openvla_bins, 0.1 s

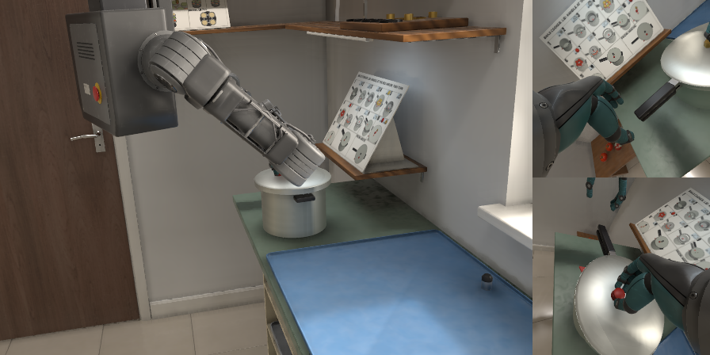R 38 -24 1663, 5 95 31, 47 -30 83, 17, tips 12 30 124, 24 62 125, 6 62 124, -10 43 56. L -11 -149 1911, 6 95 31, -100 7 -2, 60, tips 15 -9 124, 21 -84 125, 4 -84 125, -12 -85 122. Base. Camera 687, -6 -95 -31

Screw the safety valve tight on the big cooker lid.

128 126 127 128 128 128 10 125 120 130 129 130 129 128 129 129 128 127 129 128 128 128 128 128 128 159 128 128 128 128 128 128 128 128 128 128 128 128 128 128 128
